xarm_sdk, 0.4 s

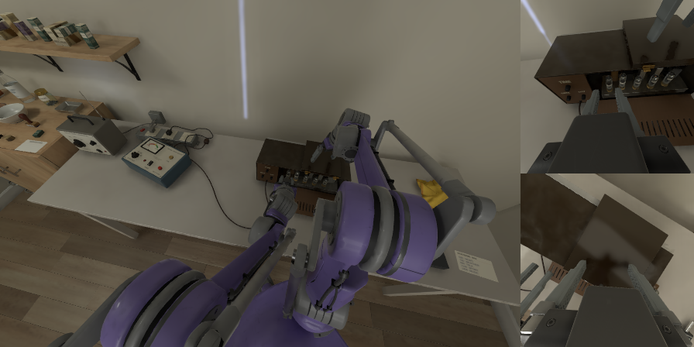R 281 -532 204, 22 -9 -97, -38 -92 0, 80. L 310 -369 145, 56 -60 -57, -73 -68 0, 30. Camera 19 -40 790, 48 -32 -82, -55 -83 0
right.set_servo_cartesian([281.4, -532.2, 204.1, 180.0, -14.0, -22.5])
right.set_gripper_position(850)
left.set_servo_cartesian([309.8, -368.6, 145.2, -179.9, -55.0, -47.3])
left.set_gripper_position(319)

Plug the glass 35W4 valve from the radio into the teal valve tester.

right.set_servo_cartesian([281.4, -532.4, 204.0, 180.0, -14.0, -22.5])
left.set_servo_cartesian([306.9, -402.2, 119.0, -179.9, -55.0, -47.8])
